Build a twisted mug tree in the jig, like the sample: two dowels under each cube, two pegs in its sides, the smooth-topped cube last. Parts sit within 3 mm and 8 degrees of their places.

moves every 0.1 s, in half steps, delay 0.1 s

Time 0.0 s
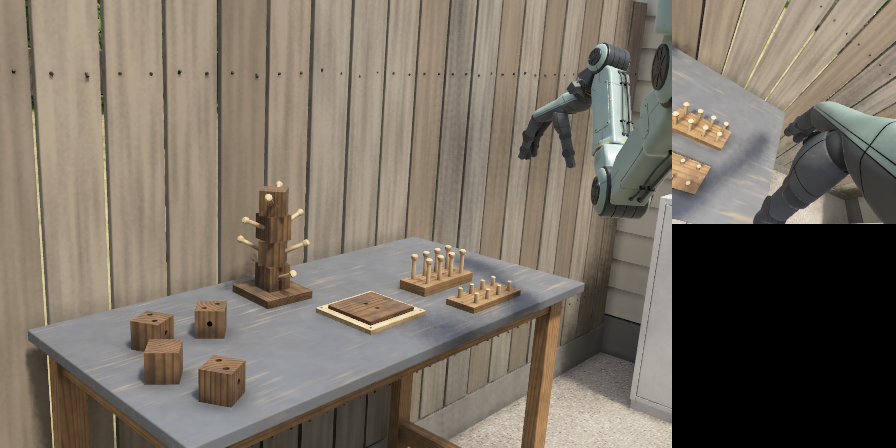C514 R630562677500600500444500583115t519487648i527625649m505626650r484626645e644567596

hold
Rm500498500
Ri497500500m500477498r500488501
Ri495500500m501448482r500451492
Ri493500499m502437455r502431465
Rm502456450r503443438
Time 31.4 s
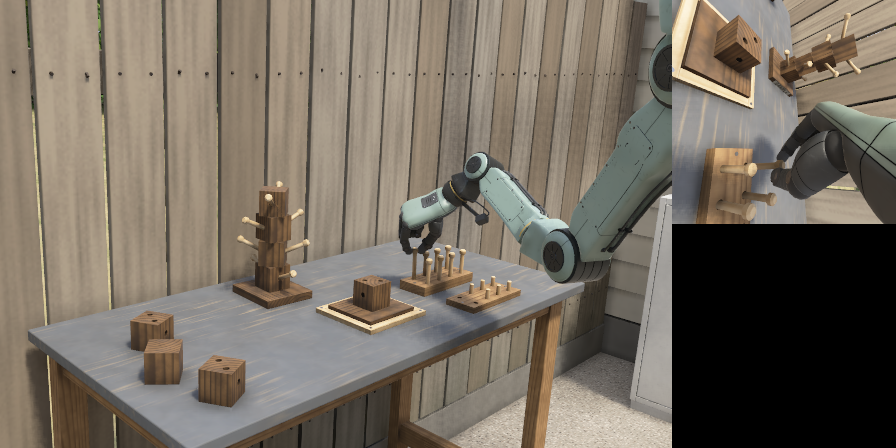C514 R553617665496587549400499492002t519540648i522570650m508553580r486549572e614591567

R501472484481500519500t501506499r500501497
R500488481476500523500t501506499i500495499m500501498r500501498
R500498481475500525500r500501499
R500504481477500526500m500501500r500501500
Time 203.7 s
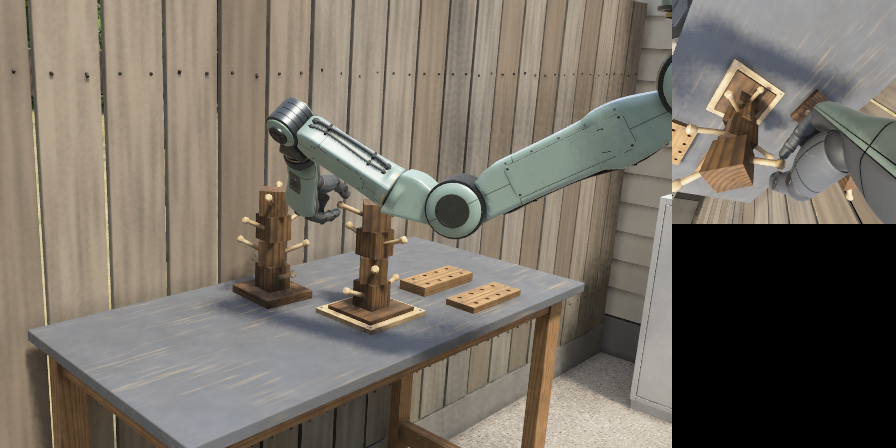C514 R505582618560528575457590500013t519534649i520579650m508553582r487549573e555566548

R486492492501500503500t501497500i500502500m500500503r500499505
R473488483500502504500t500494500i499506500m500500503
R473486483500512512500t500490500i499509500m500500503
R479488489499520521500t500489500i499511500
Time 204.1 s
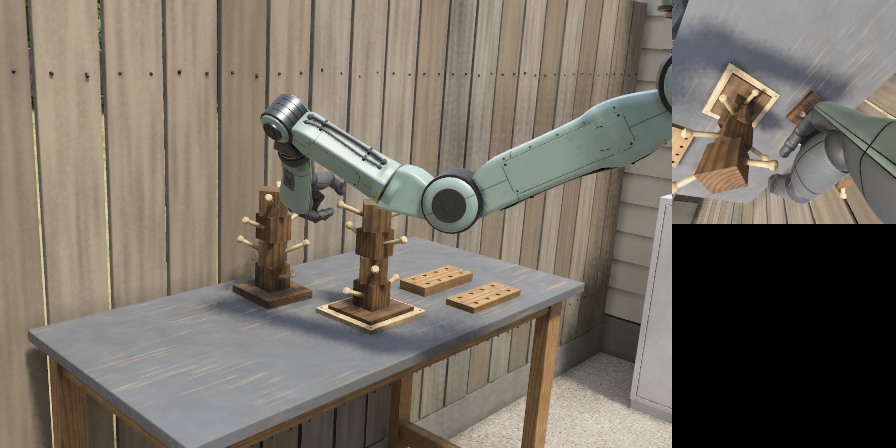C514 R501580616560530574454589501019t519530649i520583650m508553586r487548579e553564547

R484490495500522526500t500489500i499511500m500500502
R491492499499524528500t500489500i500511500
R496492502498524527500t500489500i500511500m500499501
R500492504498524527500t500491500i500509500
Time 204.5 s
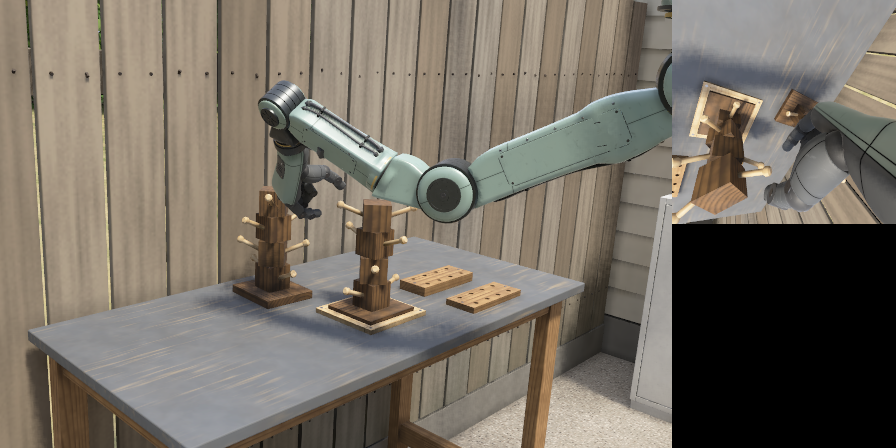C514 R498579614565541564441580509038t519518649i519595650m508553589r487548579e551559549

R505496508499526528500i500505500
R511496509500526526500
R513494510499524525500
R513492510498524527500
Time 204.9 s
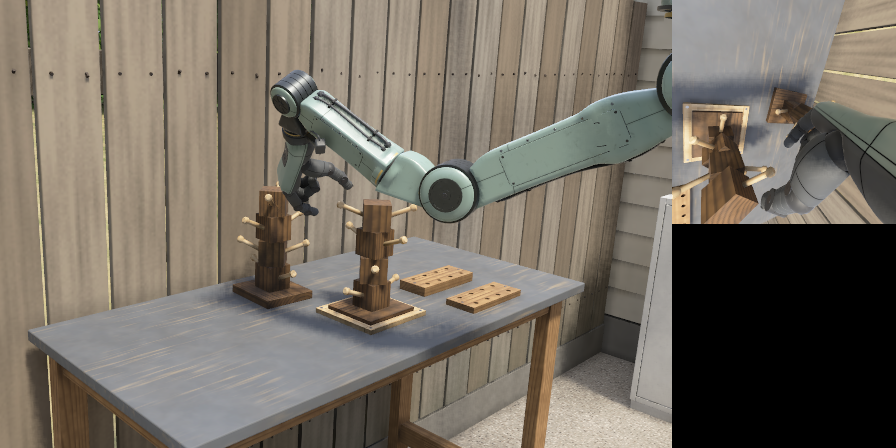C514 R499578615566556549428565523050t519509649i519603650m508552589r487548579e553560552

R514492508500524526500
R512494507500524526500
R514492508499526525500
R513490506499526525500
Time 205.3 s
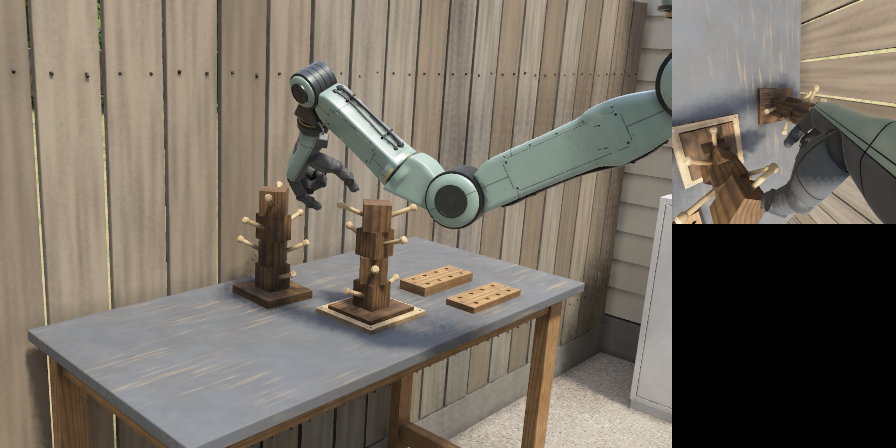C514 R502577617561570537421549537050t519509649i519603650m508552589r487548579e556563555

R513490506500524526500
R513490506500524526500
R511490505499526525500
R511492505499526525500
